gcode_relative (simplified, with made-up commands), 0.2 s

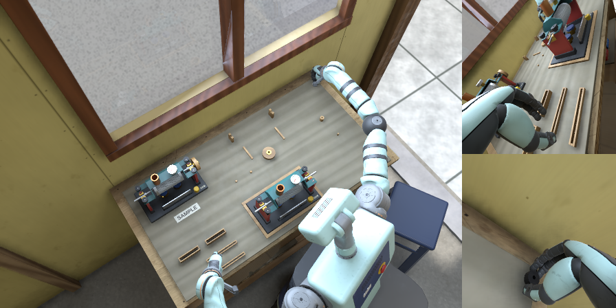R 640 -662 27, 0 0 -100, 82 -57 0, 18, tips 13 22 104, 20 53 105, 6 51 105. L 440 291 134, 0 0 -100, -62 79 0, 29, tips 13 -19 104, 20 -60 106, 6 -60 106. Base. Camera 205 452 1609, 29 -33 -90, -78 -62 -3

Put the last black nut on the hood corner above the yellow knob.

T1 G91 G1 X0.0 Y0.0 Z0.0 A0.0 B0.0 C0.0 S0.8
T1 M100 (thumb) 1.1 5.1 -1.1
T1 M100 (index) -1.0 -2.7 -0.1
T1 M100 (middle) 0.0 -1.0 0.2
T2 G91 G1 X0.0 Y0.0 Z0.0 A0.0 B0.0 C0.0 S29.1
